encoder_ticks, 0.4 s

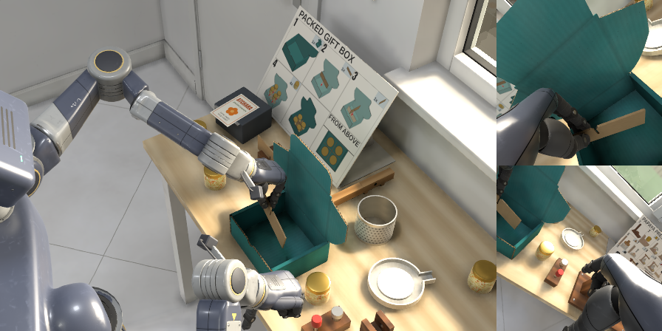R joints 67 74 -62 128 62 -98 47, 412 -236 1013, 0 0 -100, 100 0 0, 72, tips 15 -12 123, 16 105 124, 6 44 74, -10 40 67, -22 39 60. L joints 22 96 -102 87 60 -65 76, 578 53 922, 0 0 -100, -100 -1 0, 0, tips 15 -36 125, 24 -49 125, 7 -52 125, -9 -41 63, -21 -40 57. Torso joints 537. Base. Camera 60 -774 2104, 33 59 -74, 86 -50 -1
2805,2887,1339,3501,2758,927,2583,72,15,-12,123,16,105,124,6,44,74,-10,40,67,-22,39,60,2297,3139,888,3036,2733,1304,2910,0,15,-36,125,24,-49,125,7,-52,125,-9,-41,63,-21,-40,57,537,0,0,2048

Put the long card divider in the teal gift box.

2807,2886,1339,3502,2758,928,2582,72,15,-12,123,16,106,124,6,44,74,-10,40,67,-21,39,60,2258,3129,885,3014,2721,1294,2929,0,16,-41,124,23,-48,125,6,-50,124,-10,-41,63,-21,-40,56,538,0,0,2048
